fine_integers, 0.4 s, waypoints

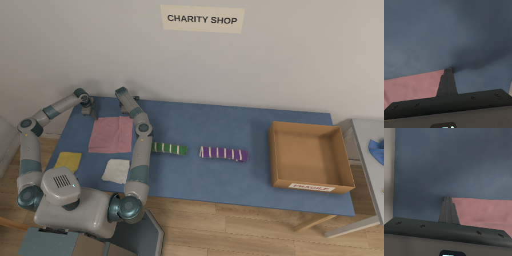R 773 1 833, 0 0 -100, -100 -9 0, 0. L 733 255 833, 0 0 -100, 100 9 0, 0. Base. Camera -158 -568 2245, 53 7 -85, 11 -99 -2
77295,73,83327,-23215,21145,45,0,73348,25527,83337,-21188,-23171,40,0,0,0,0

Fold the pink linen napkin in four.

77786,-1476,83114,-23223,21170,22,47,73660,25730,83197,-21175,-23173,29,0,-12,17,0
